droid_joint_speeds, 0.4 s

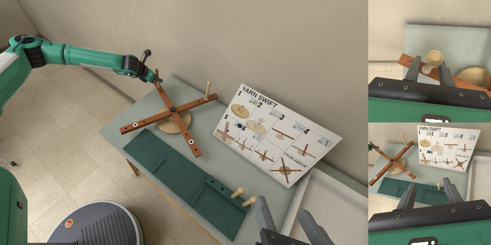R joints 70 36 -20 103 -104 99 3, 638 -227 492, 54 54 -64, 71 -70 0, 56. L joints 81 69 -95 91 -128 46 54, 709 538 137, 65 17 -74, 25 -97 0, 36. Torso joints 606. Base. Camera 477 -186 779, 29 50 -82, 89 -45 4

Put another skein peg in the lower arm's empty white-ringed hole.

[0.00, 0.00, 0.00, 0.00, 0.00, 0.00, 0.00, 0.49, 0.01, 0.03, 0.01, 0.04, 0.00, 0.02, 0.00, 0.68, 0.000, 0.000, 0.000, 0.000]
